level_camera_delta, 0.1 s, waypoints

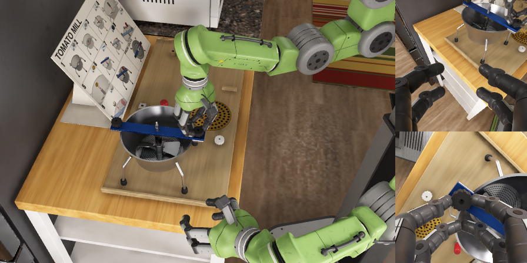R -5 826 734, 0 100 0, -87 0 -50, 21, tips 18 -17 146, 18 20 146, -18 5 142, -18 -5 142. L 12 781 438, -51 58 64, 78 0 62, 44, tips 18 30 146, 18 -30 146, -18 -30 146, -18 30 146. Base. Camera 1003, 0 76 65, 100 0 0

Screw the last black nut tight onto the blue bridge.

R514500501500581500485t500519491i500473488m500486493r500513493 L500500500500500500501t500501500i500500501m500500501r500500501 B501500500
